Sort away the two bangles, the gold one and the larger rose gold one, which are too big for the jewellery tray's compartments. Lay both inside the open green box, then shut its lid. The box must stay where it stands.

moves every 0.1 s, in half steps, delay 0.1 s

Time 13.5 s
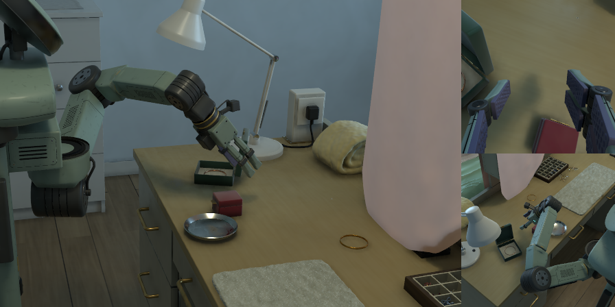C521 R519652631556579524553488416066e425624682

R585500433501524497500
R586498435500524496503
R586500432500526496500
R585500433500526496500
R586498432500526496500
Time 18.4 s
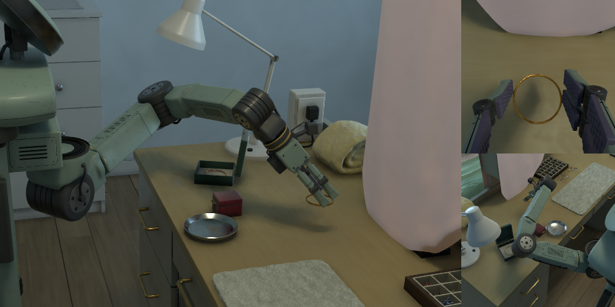C521 R552653605565576507526487404060e458628672

R419500570501474502500e428492535
R415498571499474503500
R416500569499474503500
R416500569502474504500
R415500571502474504500
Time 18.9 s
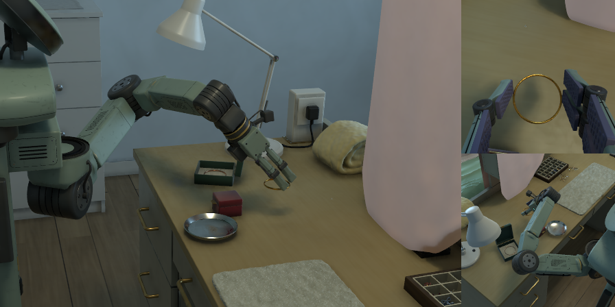C521 R529653623561576522547487413060e437627681

R417498570499474503500
R415498571499474503500e404498514
R416500569499474503500e404500510
R423502569499476503500
R434504568499478503500
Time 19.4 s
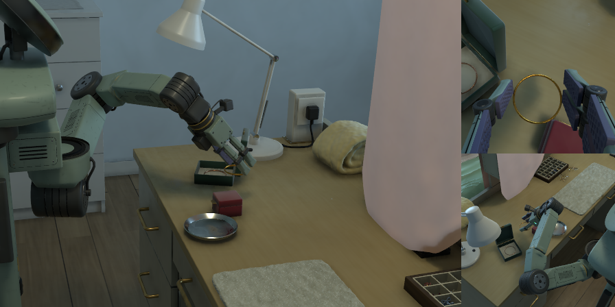C521 R507652641553577535566488426060e412629684

R449510570501484502500
R465516568500490500500
R483522567500494500500
R497522563
R501522558
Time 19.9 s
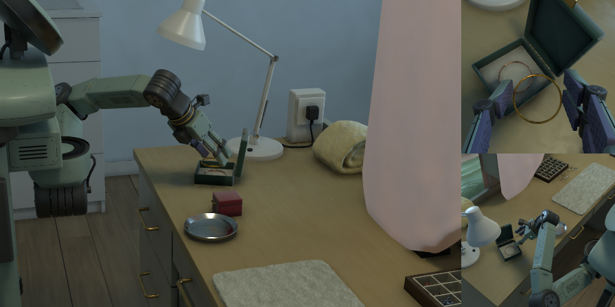C521 R497656660549578540574488433060e396639685

R501520549
R500514534
R499508521
R500504509
hold
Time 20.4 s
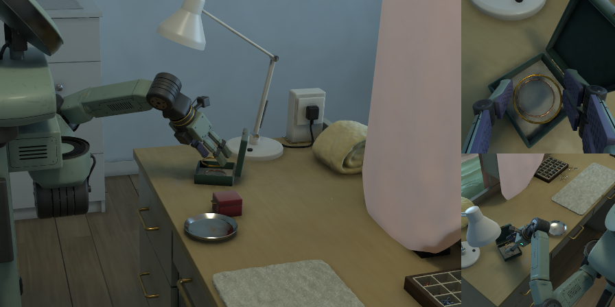C521 R497660670549577540574488433060e392644685

hold
hold
R503502501
R504508500
R506516499
R506520499
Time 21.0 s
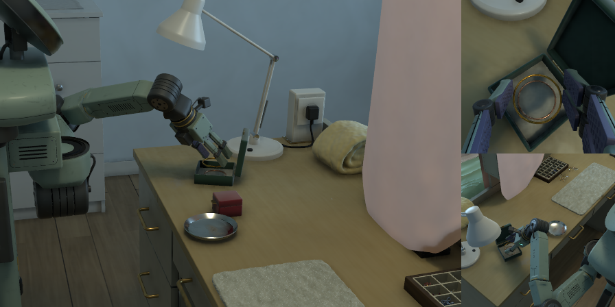C521 R497661670549577540574488434060e393644685

R504524498
R500524500
R500520500
R500512500500500500510
R500506500500500500505
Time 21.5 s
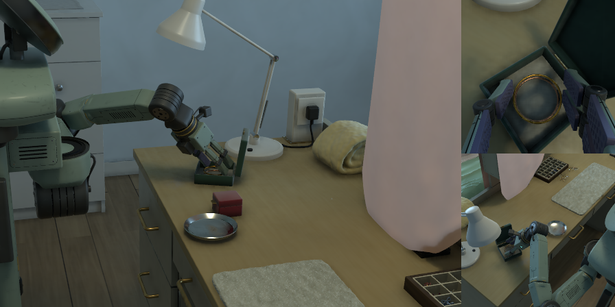C521 R498667670549577540574488433060e392647686

hold
hold
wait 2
R500494500
R500486500
R500474500
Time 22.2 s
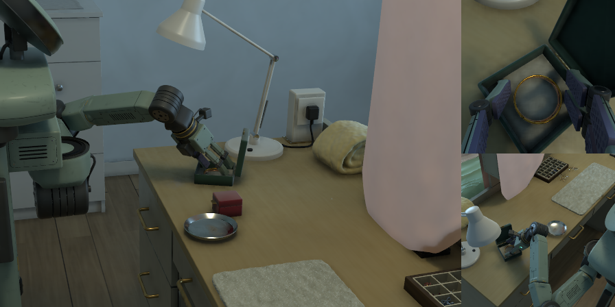C521 R498667670549577540574488433065e392647686

R500464500
R500454500501504502500
R504448500503508501496
R508444503504516500500
R511444503507524501491
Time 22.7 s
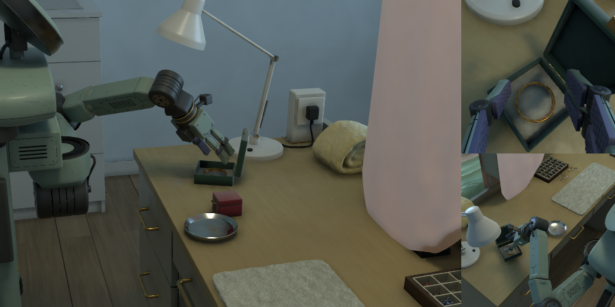C521 R499655670550577539571489430064e394641685

R513444502509532500500
R517444502511536499496
R518446504511534499500
R520448503511532499497
R527460499509526500500
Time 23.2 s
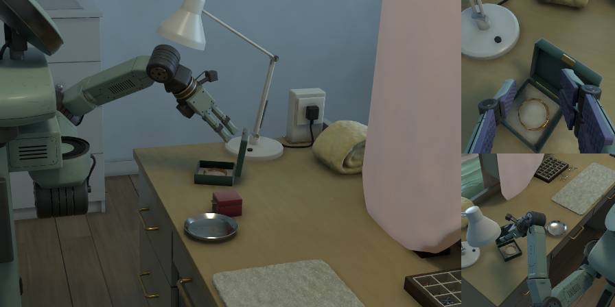C521 R503640671560574529547496412051e395641685

R538472498506520499500
R542484498504512498500
R539496497502504499500
R532500497
R521500498
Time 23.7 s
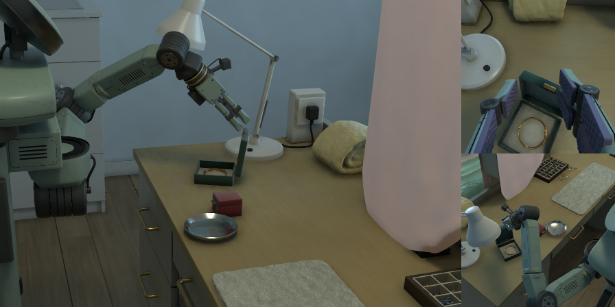C521 R513635670564573524535500406050e404638686

R508500498
hold
hold
hold
R500504500
R498510501
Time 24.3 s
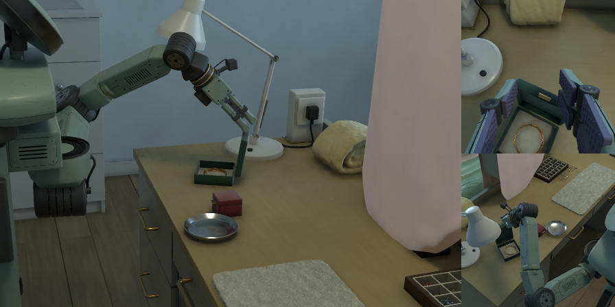C521 R514635670564573524535500406050e404638686

R498518501
R498522501
R498518501
R496514500
R492514502
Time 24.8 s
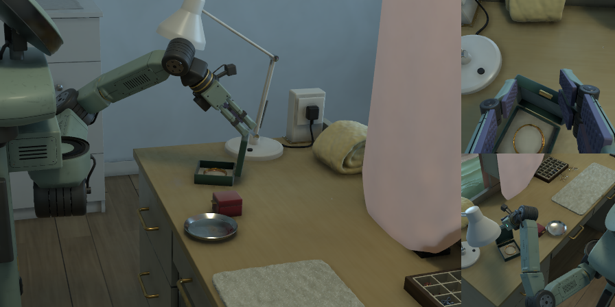C521 R514638670565572524535500406050e403640687

R485512501
R474510502
R466510504
R460512505
R458512506
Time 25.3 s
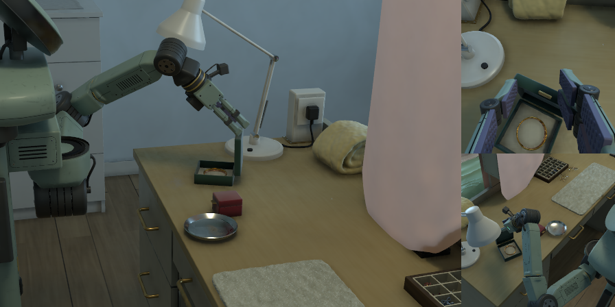C521 R508638670565572524535499406050e397643686

R460514505
R460516505
R462520504
R464522505e472526494
R466524504e475532495
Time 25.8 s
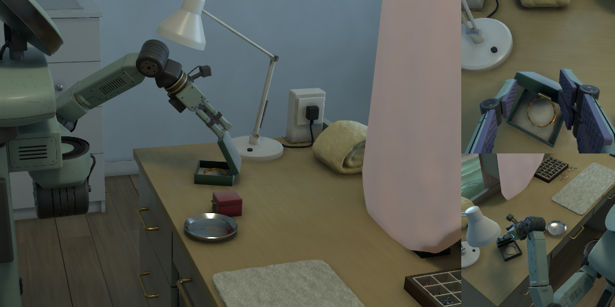C521 R497641671565573524535499406050e387649685

R469524505e471526492
R477520503e477522494
R485514501e487514496
R494508501
hold
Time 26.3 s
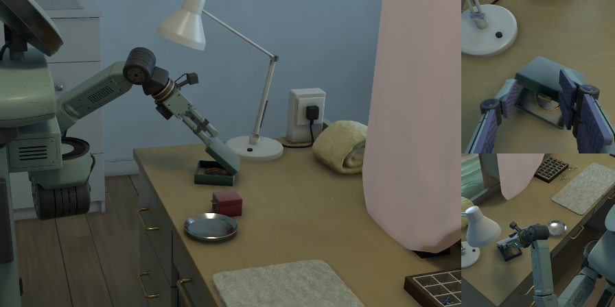C521 R490646672564573524535500406050e382654683

hold
hold
R491490500500500500509
R483480502500500500522
R474472502
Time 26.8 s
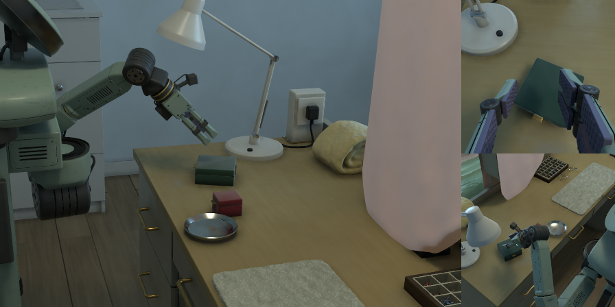C521 R489644672564573524535500406052e381653683

R471468504500500500531
R471466504
R470466502500500500528
R470466502
R471466504500500500524
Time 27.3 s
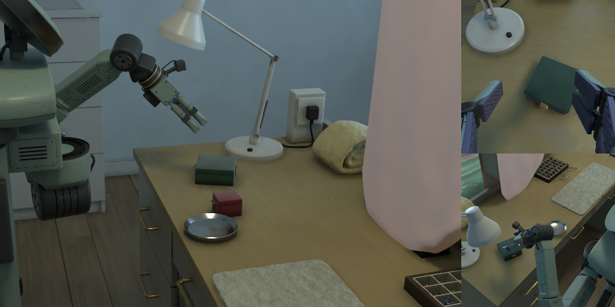C521 R481635673564573524535500406092e377650681

R471466504
R471466504498500501515
R474470502
R482478500
R489488501
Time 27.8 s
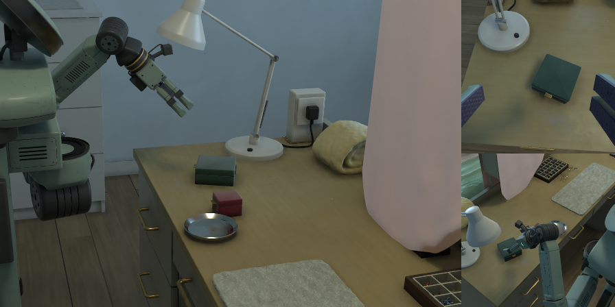C521 R474627674564573523535499406120e374647679

hold
hold
hold
hold
hold
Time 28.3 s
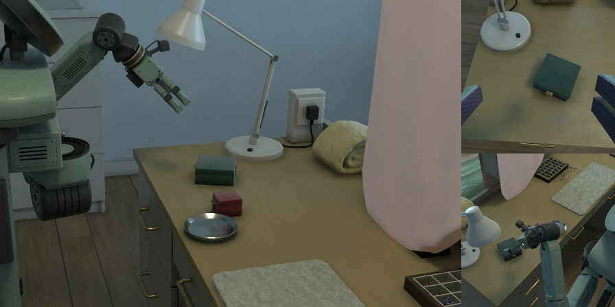C521 R473626674564573523535499406120e374646679

hold
hold
hold
hold
hold
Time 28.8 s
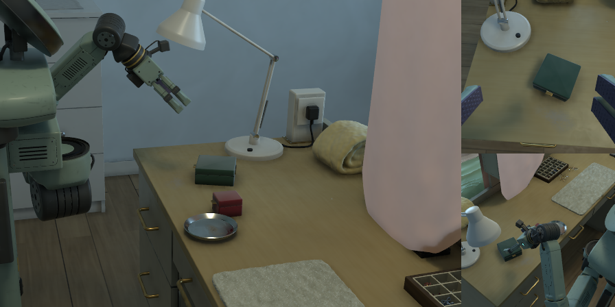C521 R473626674564573524535499406120e374646679

done
